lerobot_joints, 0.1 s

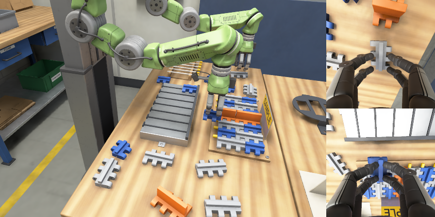R joints 0 -22 72 60 124 142 34, 474 -201 956, 0 -1 -100, 0 100 -1, 7, tips 18 -11 146, 18 12 146, -18 11 145, -18 -12 145. L joints 14 25 29 45 137 123 44, 600 326 910, -1 0 -100, -17 98 0, 31, tips 18 23 146, 18 -23 146, -18 -24 146, -18 24 146. Torso joints 788. Base. Camera 437 -896 1434, -17 80 -58, 97 23 3
{"right_j1.pos": 0.4, "right_j2.pos": -21.7, "right_j3.pos": 72.0, "right_j4.pos": 59.7, "right_j5.pos": 124.5, "right_j6.pos": 141.6, "right_j7.pos": 34.3, "right_grip.pos": 6, "right_thumb_x.pos": 18.5, "right_thumb_y.pos": -10.7, "right_thumb_z.pos": 145.5, "right_index_x.pos": 18.4, "right_index_y.pos": 12.5, "right_index_z.pos": 145.6, "right_middle_x.pos": -18.4, "right_middle_y.pos": 11.1, "right_middle_z.pos": 145.3, "right_ring_x.pos": -18.4, "right_ring_y.pos": -11.9, "right_ring_z.pos": 145.1, "left_j1.pos": 13.9, "left_j2.pos": 24.7, "left_j3.pos": 29.4, "left_j4.pos": 44.8, "left_j5.pos": 137.5, "left_j6.pos": 123.0, "left_j7.pos": 43.5, "left_grip.pos": 24, "left_thumb_x.pos": 18.4, "left_thumb_y.pos": 23.5, "left_thumb_z.pos": 146.2, "left_index_x.pos": 18.4, "left_index_y.pos": -23.2, "left_index_z.pos": 146.2, "left_middle_x.pos": -18.4, "left_middle_y.pos": -24.2, "left_middle_z.pos": 146.4, "left_ring_x.pos": -18.4, "left_ring_y.pos": 23.5, "left_ring_z.pos": 146.4, "t1.pos": 787.9, "forward.pos": 0.0, "left.pos": 0.0, "turn_left.pos": 0.0}

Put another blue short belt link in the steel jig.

{"right_j1.pos": -2.7, "right_j2.pos": -35.1, "right_j3.pos": 75.7, "right_j4.pos": 70.2, "right_j5.pos": 122.9, "right_j6.pos": 144.0, "right_j7.pos": 35.6, "right_grip.pos": 0, "right_thumb_x.pos": 18.5, "right_thumb_y.pos": -1.7, "right_thumb_z.pos": 141.5, "right_index_x.pos": 18.4, "right_index_y.pos": -0.2, "right_index_z.pos": 140.7, "right_middle_x.pos": -18.4, "right_middle_y.pos": -2.7, "right_middle_z.pos": 139.3, "right_ring_x.pos": -18.4, "right_ring_y.pos": 1.9, "right_ring_z.pos": 139.1, "left_j1.pos": 13.8, "left_j2.pos": 25.1, "left_j3.pos": 29.0, "left_j4.pos": 44.6, "left_j5.pos": 137.7, "left_j6.pos": 122.6, "left_j7.pos": 43.8, "left_grip.pos": 24, "left_thumb_x.pos": 18.4, "left_thumb_y.pos": 23.6, "left_thumb_z.pos": 146.3, "left_index_x.pos": 18.4, "left_index_y.pos": -23.5, "left_index_z.pos": 146.2, "left_middle_x.pos": -18.4, "left_middle_y.pos": -24.1, "left_middle_z.pos": 146.4, "left_ring_x.pos": -18.4, "left_ring_y.pos": 23.8, "left_ring_z.pos": 146.5, "t1.pos": 787.9, "forward.pos": -0.1, "left.pos": -0.2, "turn_left.pos": 0.0}
